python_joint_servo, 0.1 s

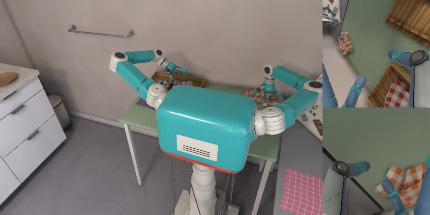R joints 80 51 -72 86 90 -87 38, 524 -230 122, -1 0 -100, 98 22 -1, 31, tips 0 -22 123, 96 0 108, 0 22 123, -96 0 108. L joints 98 92 -104 106 155 -57 -14, 424 291 235, 3 -75 -66, -94 20 -27, 50, tips 0 32 123, 96 0 108, 0 -32 123, -96 0 108. Torso joints 423. Base. Camera -833 -241 1095, 68 38 -62, 42 -90 -9
right.servo_j([1.389, 0.887, -1.257, 1.494, 1.571, -1.523, 0.662])
right.gripper.move(0.031)
right.move_thumb(0.000, -0.022, 0.123)
right.move_index(0.096, 0.000, 0.108)
right.move_middle(0.000, 0.022, 0.123)
right.move_ring(-0.096, 0.000, 0.108)
left.servo_j([1.703, 1.613, -1.807, 1.847, 2.711, -0.991, -0.237])
left.gripper.move(0.050)
left.move_thumb(0.000, 0.032, 0.123)
left.move_index(0.096, 0.000, 0.108)
left.move_middle(0.000, -0.032, 0.123)
left.move_ring(-0.096, 0.000, 0.108)
torso.move(0.423)
base.move(0.000, 0.000, 0.000)

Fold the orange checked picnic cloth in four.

right.servo_j([1.388, 0.849, -1.260, 1.422, 1.562, -1.519, 0.736])
right.move_middle(0.000, 0.023, 0.123)
left.servo_j([1.634, 1.599, -1.783, 1.869, 2.834, -0.922, -0.266])
left.move_middle(0.000, -0.031, 0.123)
left.move_ring(-0.097, 0.000, 0.108)
